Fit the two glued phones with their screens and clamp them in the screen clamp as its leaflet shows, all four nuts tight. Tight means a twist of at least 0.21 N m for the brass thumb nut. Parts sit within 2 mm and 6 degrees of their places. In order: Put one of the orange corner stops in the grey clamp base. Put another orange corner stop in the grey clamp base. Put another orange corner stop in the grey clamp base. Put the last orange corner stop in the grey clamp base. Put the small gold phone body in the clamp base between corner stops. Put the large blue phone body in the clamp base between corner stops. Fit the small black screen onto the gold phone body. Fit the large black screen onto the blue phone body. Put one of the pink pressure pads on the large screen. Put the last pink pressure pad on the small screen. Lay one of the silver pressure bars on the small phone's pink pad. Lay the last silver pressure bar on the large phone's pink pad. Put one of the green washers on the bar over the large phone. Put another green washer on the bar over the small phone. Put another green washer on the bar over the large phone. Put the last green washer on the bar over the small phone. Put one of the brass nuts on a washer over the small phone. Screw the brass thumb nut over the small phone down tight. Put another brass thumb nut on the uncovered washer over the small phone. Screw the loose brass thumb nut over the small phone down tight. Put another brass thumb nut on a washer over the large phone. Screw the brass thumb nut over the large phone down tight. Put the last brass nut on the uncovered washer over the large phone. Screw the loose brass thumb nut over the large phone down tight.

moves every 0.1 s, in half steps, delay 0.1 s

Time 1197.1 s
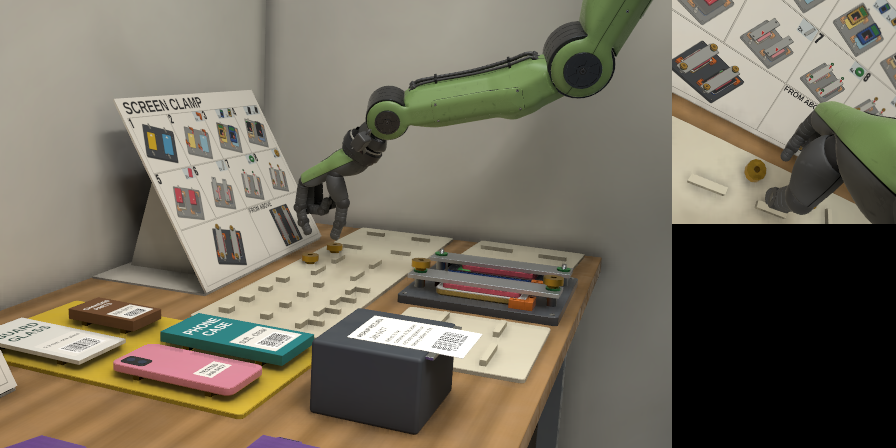C511 R497574586501600502413500549021t515521624i515572625m506543574r490540566e588502562

hold
hold
R500500500
R491508494498500501500
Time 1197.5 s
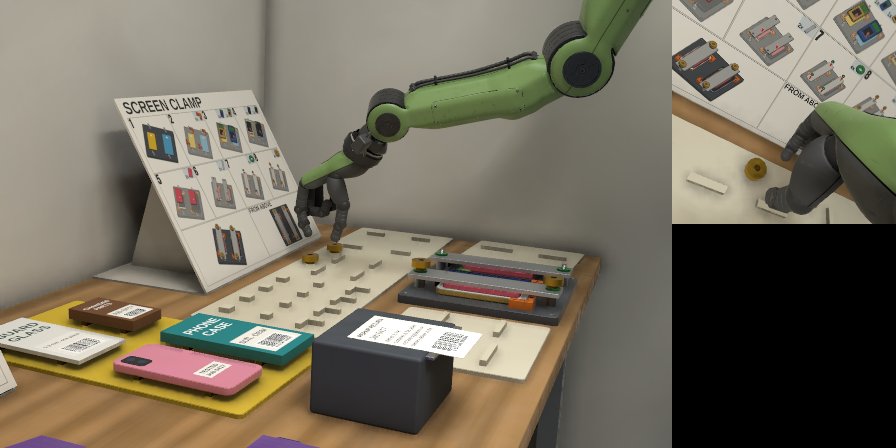C511 R497574587500600502413499549021t515521624i515572625m506543574r490540566e588502562

R479520483496498501500
R474530479496496501500
R484532487
R494530495500496500500
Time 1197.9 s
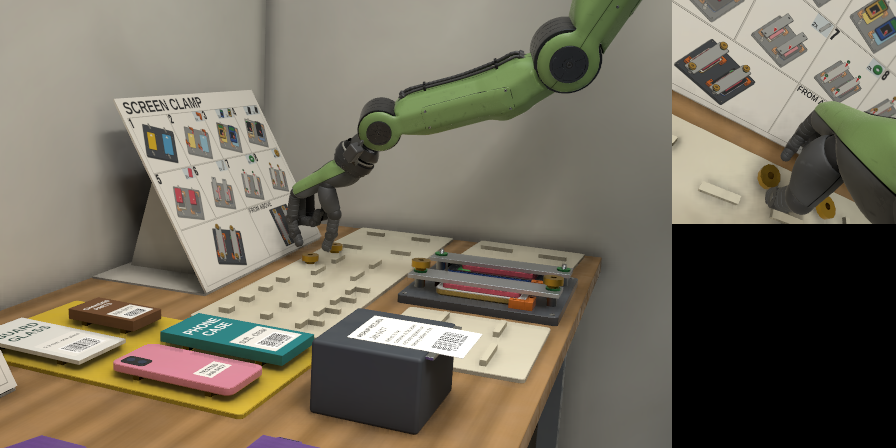C511 R494578584500600500412500548021t515521624i515572625m506543574r490540566e582500560

R500522500
R500512500
R500506500
R500502500500500500500
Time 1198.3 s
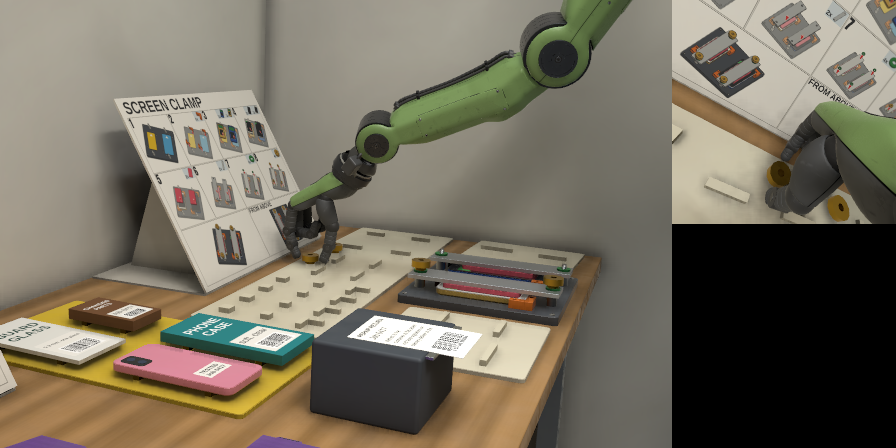C511 R493582583500600500411500546021t515521624i515572625m506543574r490540566e578499558

hold
Rt500506500i500496500
hold
Rt500506500i500496500
